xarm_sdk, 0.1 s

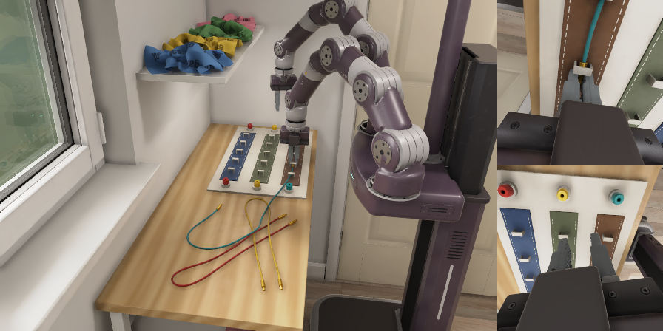R 389 -433 130, 0 0 -100, -97 -24 0, 29. L 327 -185 24, 0 1 -100, 100 -1 0, 8. Base. Camera 271 1200 713, 13 -88 -46, -99 -15 0
right.set_servo_cartesian([388.8, -432.6, 129.6, -179.9, 0.0, -76.3])
right.set_gripper_position(267)
left.set_servo_cartesian([326.6, -185.4, 23.7, 179.9, -0.4, 89.5])
left.set_gripper_position(69)
base.move(0.0, 0.0, 0.0)

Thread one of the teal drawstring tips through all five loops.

right.set_servo_cartesian([388.9, -432.3, 129.7, -179.9, 0.0, -76.3])
left.set_servo_cartesian([327.2, -193.2, 24.8, 179.9, -0.4, 89.5])
left.set_gripper_position(4)
base.move(-0.1, -0.1, 0.0)
